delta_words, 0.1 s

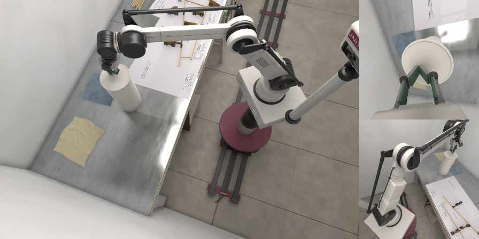R -374 932 571, -26 96 9, 91 27 -32, 0. Base. Camera 2121, -5 94 33, 100 5 0

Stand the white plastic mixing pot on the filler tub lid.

R up 11 tipaway 0 B500500500
